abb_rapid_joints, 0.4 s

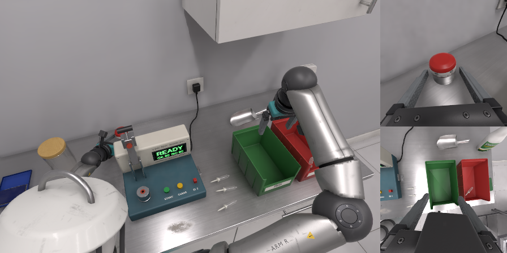R joints 17 112 4 83 102 -97 2, 316 -537 282, 27 -16 -95, -19 -98 11, 75. L joints 69 7 -77 42 -119 17 8, 705 -45 23, 77 -48 -42, -53 -85 0, 80. Torso joints 238. Camera -69 -156 791, 68 -19 -71, -31 -95 -4
T_ROB_R: MoveAbsJ [17.2,111.7,3.8,82.7,101.9,-96.5,2.2], vmax, fine, tool0;
T_ROB_R: g_MoveTo 74.7;
T_ROB_L: MoveAbsJ [68.8,7.3,-76.5,42.2,-119.0,16.5,7.9], vmax, fine, tool0;
T_ROB_L: g_MoveTo 80.0;
Set_torso [237.9];

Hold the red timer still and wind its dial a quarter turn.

T_ROB_R: MoveAbsJ [17.2,111.7,3.8,82.6,101.9,-96.5,2.1], vmax, fine, tool0;
T_ROB_L: MoveAbsJ [69.8,2.3,-77.0,32.0,-102.8,14.3,-8.7], vmax, fine, tool0;
